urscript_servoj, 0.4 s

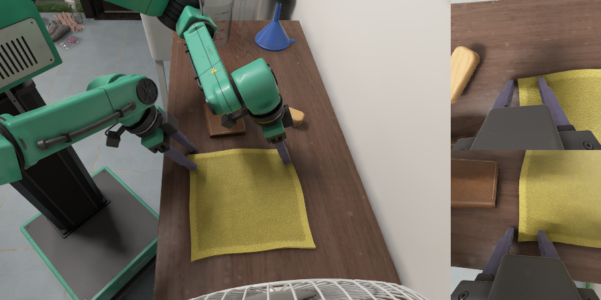R joints 85 -11 -108 84 -124 54 -117, 338 225 17, 36 39 -84, 74 -67 0, 41. L joints 19 58 -34 107 34 -84 81, 484 385 17, 28 30 -91, 74 -68 0, 41. Torso joints 732. Camera 634 -28 566, -37 47 -80, 75 66 4
servoj([1.4774, -0.1954, -1.8816, 1.4714, -2.1605, 0.9500, -2.0422]) # right
rq_move(123) # right
servoj([0.3244, 1.0157, -0.5877, 1.8720, 0.5942, -1.4725, 1.4129]) # left
rq_move(124) # left
set_torso([0.732])

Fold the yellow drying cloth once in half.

servoj([1.4803, -0.1909, -1.8781, 1.4732, -2.1486, 0.9495, -2.0502]) # right
rq_move(124) # right
servoj([0.3290, 1.0162, -0.5856, 1.8735, 0.6017, -1.4814, 1.4083]) # left
